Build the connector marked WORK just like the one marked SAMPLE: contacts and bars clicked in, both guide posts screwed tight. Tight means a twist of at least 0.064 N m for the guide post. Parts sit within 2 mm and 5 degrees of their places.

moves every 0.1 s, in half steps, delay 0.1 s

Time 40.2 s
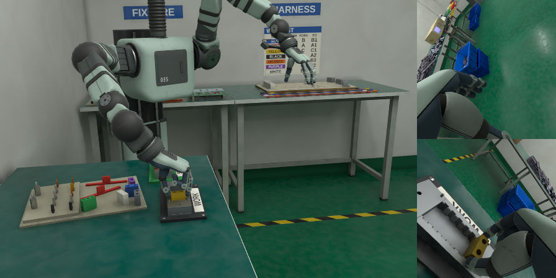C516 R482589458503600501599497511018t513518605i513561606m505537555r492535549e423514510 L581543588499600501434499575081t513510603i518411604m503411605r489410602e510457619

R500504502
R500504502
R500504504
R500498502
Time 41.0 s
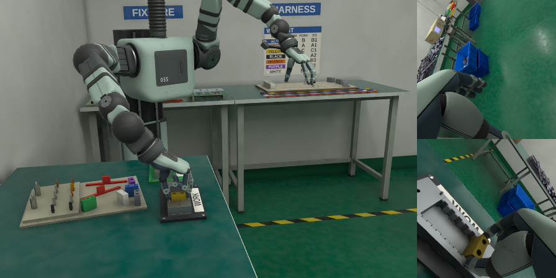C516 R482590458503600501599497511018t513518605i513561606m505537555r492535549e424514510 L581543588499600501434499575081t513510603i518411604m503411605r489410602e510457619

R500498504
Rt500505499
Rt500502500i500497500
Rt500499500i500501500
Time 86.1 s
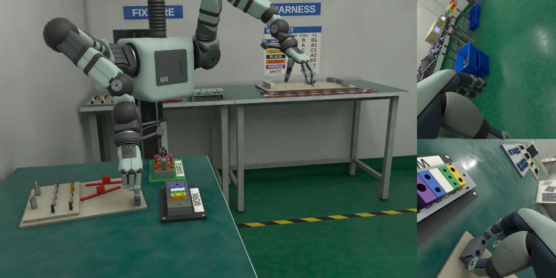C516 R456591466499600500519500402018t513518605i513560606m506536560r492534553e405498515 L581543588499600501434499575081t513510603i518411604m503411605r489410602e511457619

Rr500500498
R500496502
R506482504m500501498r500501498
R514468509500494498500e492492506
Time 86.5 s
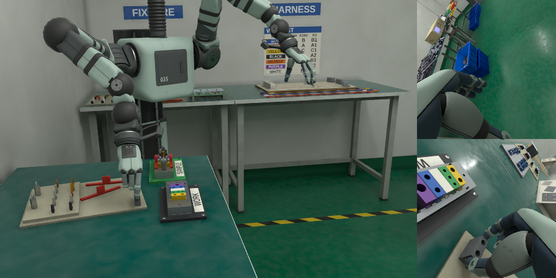C516 R456591466499600500519500402018t513518605i513560606m506536557r492534551e405498515 L581543588499600501434499575081t513510603i518411604m503411605r489410602e511457619

R523462513500466498500
R527468517500438500500
R533472518498426500500
R537478518498422500500
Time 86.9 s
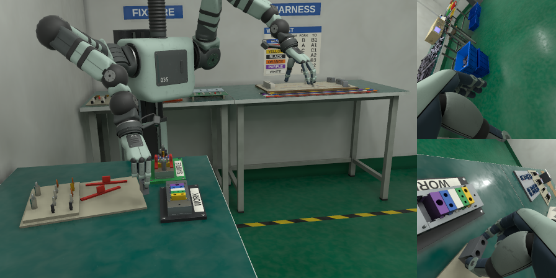C516 R461584468499600500547500412018t513518605i513560606m506537555r492535550e399496517 L581542588499600500434499575081t513510603i518411604m503411605r489410602e510457619

R541482518500422500500
R541484520500422500500
R541486522500422500500
R539488522500422498500
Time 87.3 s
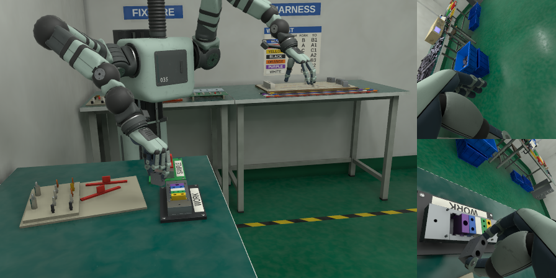C516 R469581472499600499587500451018t513518605i513560606m506537555r492535550e397496517 L581543588499600501434499575081t513510603i518411604m503411605r489410602e511457619

R539490522500422498500
R539494520500426500500
R533502518500446500500
R523510515500470500500
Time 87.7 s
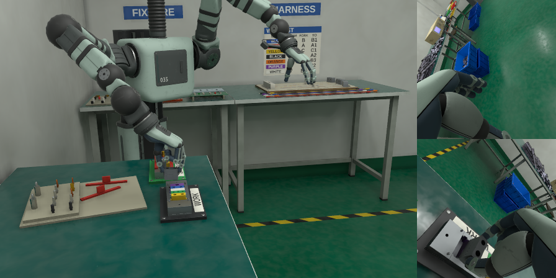C516 R478580475500600499600500503018t513518605i513560606m506537555r492535550e407496515 L581542588500600501434499575081t513510603i518411604m503411605r489410602e510457619

R510508509500488498500
hold
hold
R500498504
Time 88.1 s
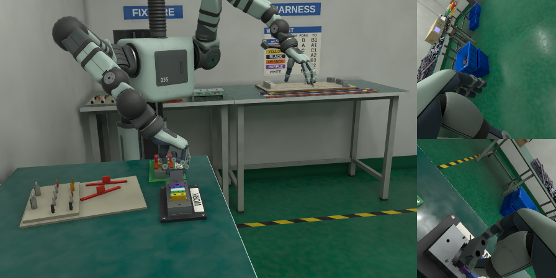C516 R480581477501600499599499512018t513518605i513560606m506537555r492535550e411497514 L581542588499600501434499575081t513510603i518411604m503411605r489410602e510457619

hold
R500502502500502502500
R498504500500504502500
R498506502
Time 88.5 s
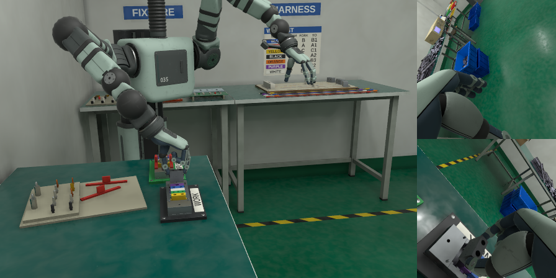C516 R480582477500600499599500511018t513518605i513560606m506537555r492535550e411497514 L581543588499600501434499575081t513510603i518411604m503411605r489410602e510457619

R498508502
R500510502
R500510502
R500508502t501507499r500501499
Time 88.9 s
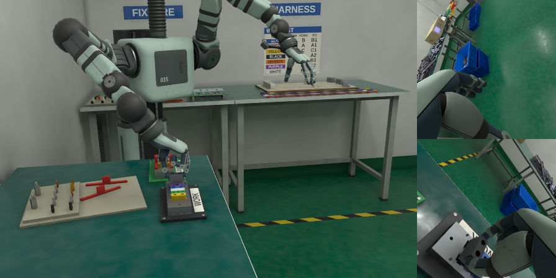C516 R480584476500600499600500510018t513518605i513560606m506537555r492535550e411498514 L581542588499600501434499575081t513510603i518411604m503411605r489410602e510457619

R500508502
R500510502e502516494
R500510502
R498510502
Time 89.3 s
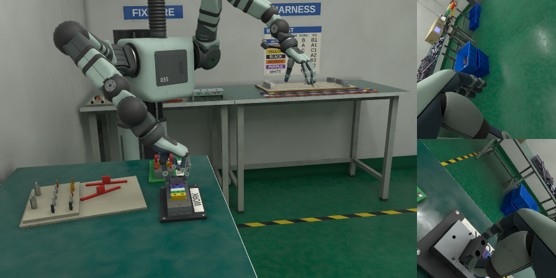C516 R480586476500600499600500510018t513518605i513560606m506537555r492536549e412500513 L581542588499600501434499575081t513510603i518411604m503411605r489410602e510457619

R500510504
R500510504
R500510504
R500508502
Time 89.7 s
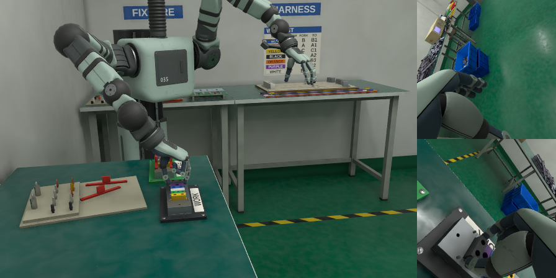C516 R480589476500600499600500510018t513518605i513560606m506537555r492536549e412502513 L581543588499600501434499575081t513510603i518411604m503411605r489410602e510457619

hold
hold
Ri500493498
Rt500503499i500497499
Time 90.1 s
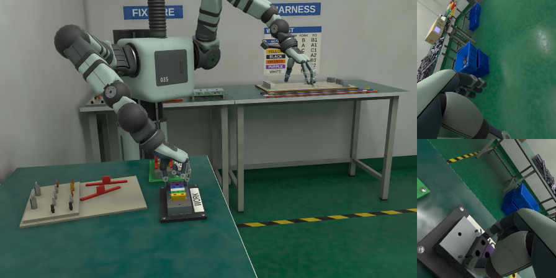C516 R480590476500600499600500510018t513518605i513560606m506537555r492536549e412502512 L581543588499600501434499575081t513510603i518411604m503411605r489410602e510457619

Rt500499500i500501500
hold
Rt500499500
Rt500499500i500501500
Rt500498500i500502500
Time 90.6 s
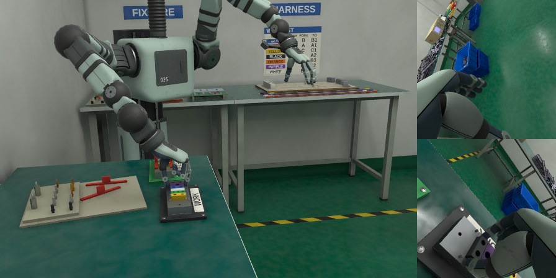C516 R480590476500600499600500510021t513516605i513561606m506537555r492536549e412502512 L581543588499600501434499575081t513510603i518411604m503411605r489410602e510457619

Rt500495500i500507500m500500501r500500501
Rt500496500m500499504r500499504
Rt500498500m500500505
Ri500501500m500500505r500499504
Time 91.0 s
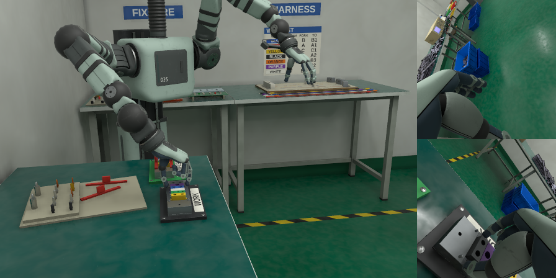C516 R480590476500600499600500510027t512512605i513568606m506537558r492535551e412502512 L581543588499600501434499575081t513510603i518411604m503411605r489410602e510457619

Ri500499500r500499503
Ri500498500r500499503
Rm499500501
hold
hold
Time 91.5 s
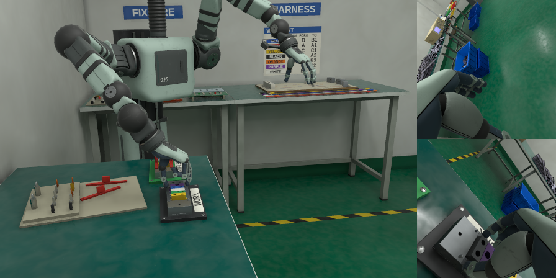C516 R480590476500600499600500510027t512512605i513566606m505537562r492534555e412502512 L581543588499600501434499575081t513510603i518411604m503411605r489410602e510457619

R500494502
R500490502
R500484504
R498478504
R484476503500502500500
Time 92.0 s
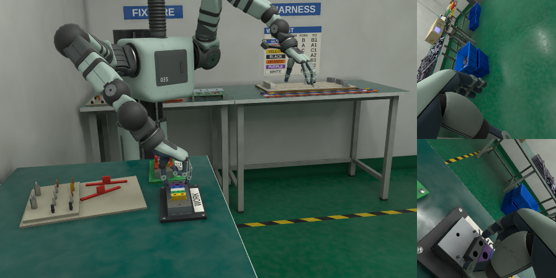C516 R480588476500600499600500510027t512512605i513566606m505537562r492534555e412501513 L581543588499600501434499575081t513510603i518411604m503411605r489410602e510457619

R464478502500506500500t500501500i500499500
R434484501500510498500t500504500i500495500
R410490499500514496500t500508500i500492500
R398494499500518496500t500510500i500490500
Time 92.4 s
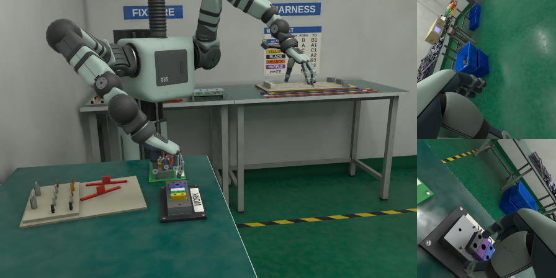C516 R472584476500600499600500506025t512513605i513565606m505537562r492534555e404498515 L581543588499600501434499575081t513510603i518411604m503411605r489410602e510457619

R394496498500520496500t500505500i500493500
R394498500500520496500t500504500i500494500e406524537
R394498500500520498500t500502499i500496499
R402498501500518498500t501507498i501492498m500500498r500500498e428520542
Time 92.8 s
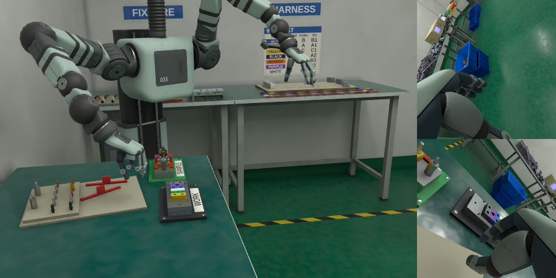C516 R450584475504600499600496492013t513521605i513556606m505537562r492534555e384501522 L581542588499600501434499575081t513510603i518411604m503411605r489410602e511457619

R412498501498516498500t500501500i500499500m500500501r499500500e454492538
R416498502498516498500t500501500i500499500m500500501r499500500e491448528
R410496501500516498500t499499501i499504501r500500501e513430519
R410498503500516498500e515446513
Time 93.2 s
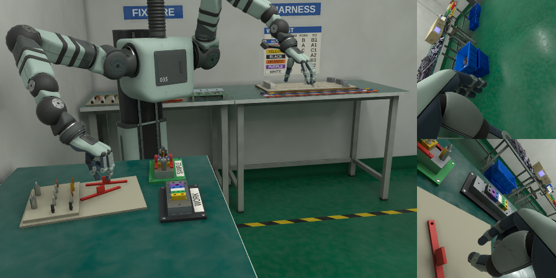C516 R431584475506600498598494480008t513524604i513552605m505537562r491534555e373499530 L581542588499600501434499575081t513510603i518411604m503411605r489410602e511457619

R422504502500514498500i500502500e508474508
R440510501500510498500e502494502
R462514502500506500500e502504496
R482514503e502508494
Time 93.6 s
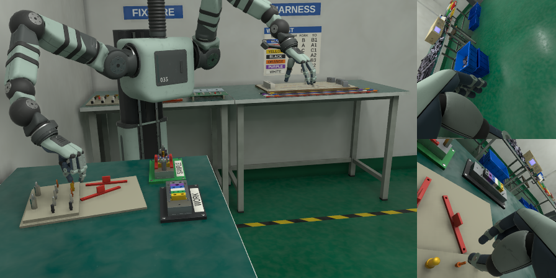C516 R415585475508600498595492470009t512524605i513554605m505537563r492534555e375492532 L581542588499600501434499575081t513510603i518411604m503411605r489410602e511457619

R494508504e502506496
hold
hold
hold
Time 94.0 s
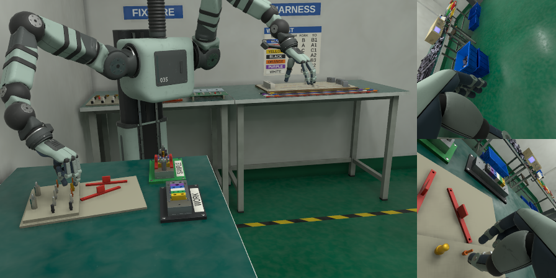C516 R412587475507600498595493469009t512524605i513554605m505537563r492534555e375492531 L581543588499600501434499575081t513510603i518411604m503411605r489410602e511457619

R500508502
R502518500498500500500e505514488
R502522502e509514484
R502518502e507512488
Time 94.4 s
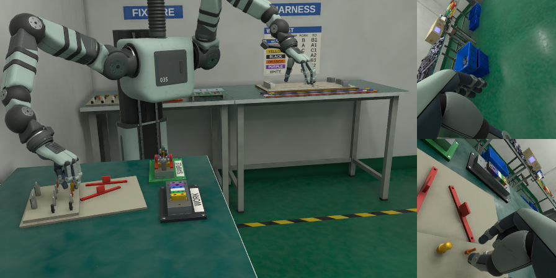C516 R412590475507600497595492469009t512524605i513554605m505537563r492534555e376494530 L581542588500600501434499575081t513510603i518411604m503411605r489410602e511457619

Re504508492
R500500502
hold
Rt500503500i499499500
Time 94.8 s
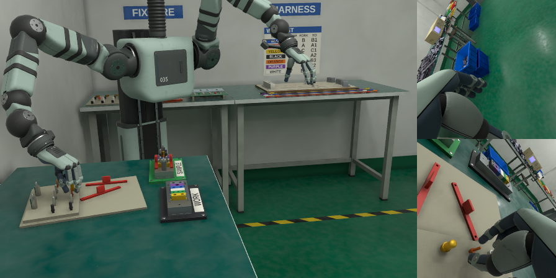C516 R413592475507600497595492469009t512524605i513554605m505537563r492534555e377495529 L581543588499600501434499575081t513510603i518411604m503411605r489410602e511457619

Rt500506500i500496500
hold
Rt500505500i500495500
Rt500501500i500499500
Rt501505498i501495498m500500498r500500499
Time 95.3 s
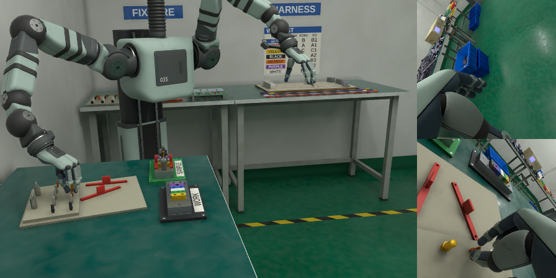C516 R413592475507600497595492469001t512530605i513550605m505537563r492534555e377495529 L581543588499600501434499575081t513510603i518411604m503411605r489410602e511457619

Rt500502500i500499500m501500500r500500501
Rt500502500i500498500r500501500
Rt500503499i500497499m500500499r500500498
Rt501504499i501496499m500500497
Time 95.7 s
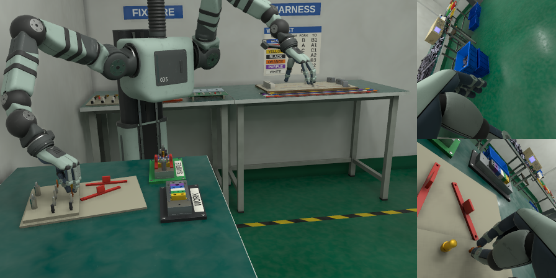C516 R413592475507600497595492469000t513532604i513548605m506537562r492534555e377495529 L581542588499600501434499575081t513510603i518411604m503411605r489410602e511457619

Ri501496499
Rt500504499m500500497r500500498
Ri500497499m500500497r500500498
hold
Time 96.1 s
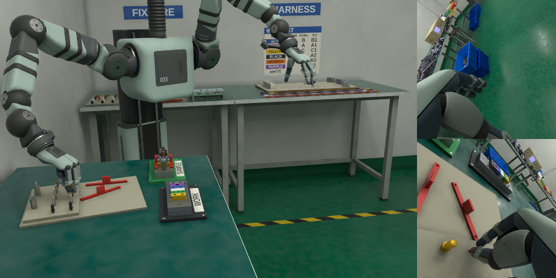C516 R413592475507600497595492469000t513533604i514546605m506537559r492534553e377495529 L581542588499600501434499575081t513510603i518411604m503411605r489410602e511457619

Rr500501498
Rt501504499
hold
hold
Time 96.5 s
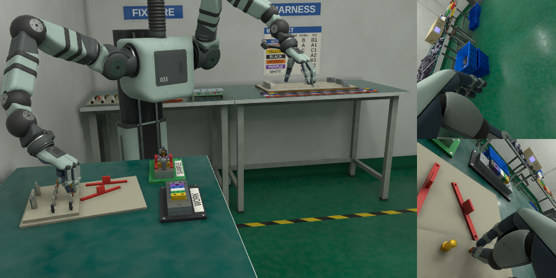C516 R413592475507600497595492469000t512534604i514546605m506537557r492535550e377495529 L581542588499600501434499575081t513510603i518411604m503411605r489410602e511457619

R500496504
R500492504e508494496
R502486502e512488497
R504480502e514486497
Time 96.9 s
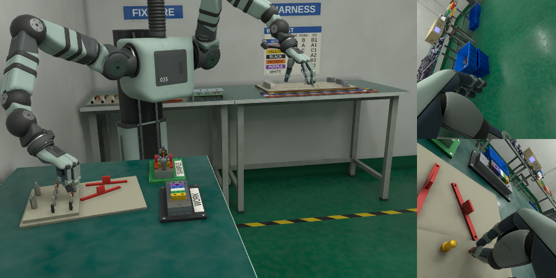C516 R413591475507600497595492469000t513534604i514546605m506537557r492535550e377494529 L581542588499600501434499575081t513510603i518411604m503411605r489410602e511457619

R522476499e526480491
R546476494e545478482
R577478488e555480477
R599482485e555488477
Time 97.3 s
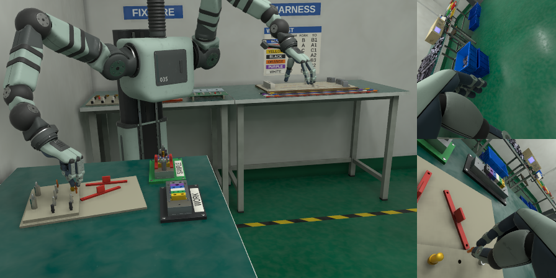C516 R417587474507600497595492469000t513534604i514546605m506537557r492535550e383490527 L581542588500600501434499575081t513510603i518411604m503411605r489410602e511457619

R609482484
R609482484
R609482484
R609484484
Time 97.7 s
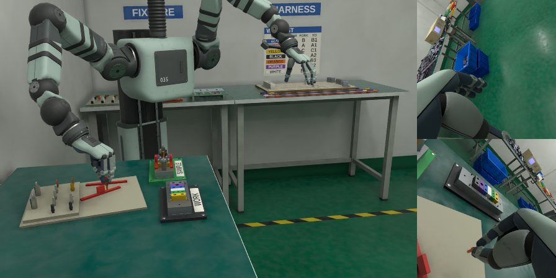C516 R439584470507600497595492469000t513534604i514546605m506537557r492535550e395488522 L581543588499600501434499575081t513510603i518411604m503411605r489410602e511457619

R609484484
R609484484
R605484484498502498500
R599486485
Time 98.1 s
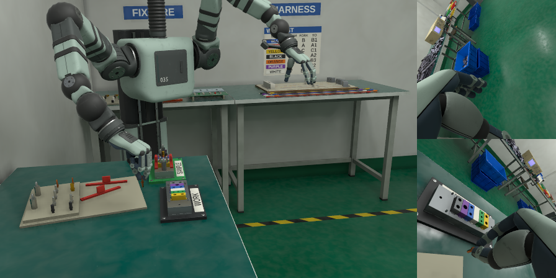C516 R462581466507600497595492469000t513534604i514546605m506537557r492535550e409488518 L581543588500600501434499575081t513510603i518411604m503411605r489410602e511457619

R583492488
R567498492
R544506494
R524512497
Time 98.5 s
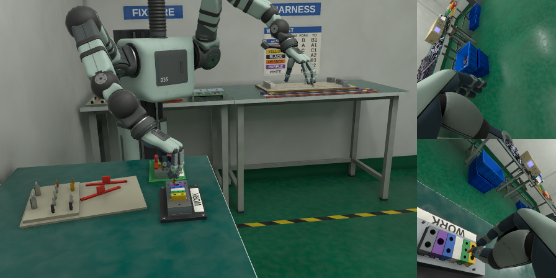C516 R482579462508600496594491468000t513534604i514546605m506537557r492535550e422492516 L581543588499600501434499575081t513510603i518411604m503411605r489410602e510457619

R510510501
R502502502
hold
hold
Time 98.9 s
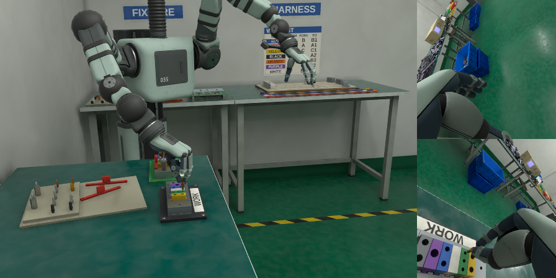C516 R484581462508600496594491468000t513534604i514546605m506537557r492535550e424493515 L581542588499600501434499575081t513510603i518411604m503411605r489410602e510457619

hold
R500500502
R498502502
R498504504
R500504504
